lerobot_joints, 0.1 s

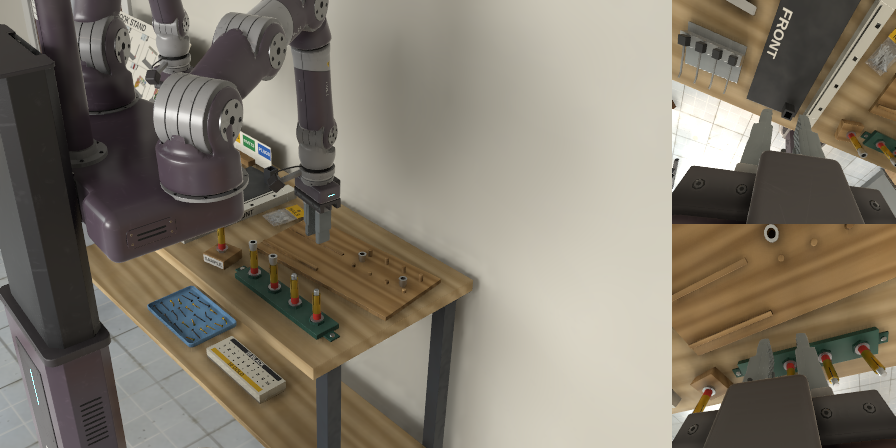R joints -28 70 -3 105 2 7 29, 391 -8 867, -1 0 -100, -4 -100 0, 27. L joints 42 23 45 92 0 20 -22, 319 421 982, 0 0 -100, 34 -94 0, 27. Torso joints 851. Base. Camera -435 -1180 1749, 51 69 -52, 80 -60 0
{"right_j1.pos": -28.4, "right_j2.pos": 70.5, "right_j3.pos": -2.7, "right_j4.pos": 105.2, "right_j5.pos": 1.6, "right_j6.pos": 7.3, "right_j7.pos": 28.9, "right_grip.pos": 29, "left_j1.pos": 41.8, "left_j2.pos": 22.6, "left_j3.pos": 45.2, "left_j4.pos": 92.1, "left_j5.pos": -0.1, "left_j6.pos": 20.1, "left_j7.pos": -21.8, "left_grip.pos": 29, "t1.pos": 851.4, "forward.pos": 0.0, "left.pos": 0.0, "turn_left.pos": 0.0}

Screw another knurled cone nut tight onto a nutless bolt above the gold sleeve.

{"right_j1.pos": -25.9, "right_j2.pos": 74.2, "right_j3.pos": -4.1, "right_j4.pos": 98.2, "right_j5.pos": 0.6, "right_j6.pos": 11.6, "right_j7.pos": 18.0, "right_grip.pos": 29, "left_j1.pos": 41.8, "left_j2.pos": 22.6, "left_j3.pos": 45.2, "left_j4.pos": 92.1, "left_j5.pos": -0.2, "left_j6.pos": 20.1, "left_j7.pos": -21.8, "left_grip.pos": 29, "t1.pos": 851.4, "forward.pos": -0.2, "left.pos": 0.2, "turn_left.pos": 0.0}
